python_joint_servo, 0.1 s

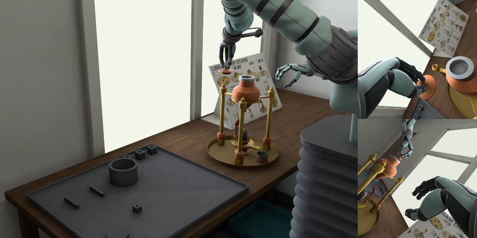R joints 6 63 -15 106 -51 39 95, 441 -250 242, 34 61 -71, 47 55 69, 33, tips 13 17 104, 20 61 105, 5 62 105. L joints 127 54 -119 112 92 -40 76, 485 69 360, 0 0 -100, -90 44 0, 6, tips 13 -28 104, 21 -46 105, 5 -49 105. Torso joints 328. Base. Camera -377 1195 698, 65 -67 -36, -72 -70 0
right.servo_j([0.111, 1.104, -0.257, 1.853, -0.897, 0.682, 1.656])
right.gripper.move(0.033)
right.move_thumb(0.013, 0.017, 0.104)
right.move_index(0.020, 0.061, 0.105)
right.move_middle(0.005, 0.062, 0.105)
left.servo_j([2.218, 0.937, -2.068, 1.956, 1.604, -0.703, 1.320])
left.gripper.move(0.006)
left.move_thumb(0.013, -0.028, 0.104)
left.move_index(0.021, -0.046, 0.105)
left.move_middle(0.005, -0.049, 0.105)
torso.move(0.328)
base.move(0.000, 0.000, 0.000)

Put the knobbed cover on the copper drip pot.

right.servo_j([0.110, 1.107, -0.255, 1.856, -0.896, 0.681, 1.660])
right.move_index(0.021, 0.062, 0.105)
left.servo_j([2.256, 0.849, -2.051, 1.973, 1.597, -0.701, 1.400])
left.gripper.move(0.000)
left.move_thumb(0.014, -0.038, 0.101)
left.move_index(0.019, -0.041, 0.103)
left.move_middle(0.005, -0.044, 0.103)
torso.move(0.326)
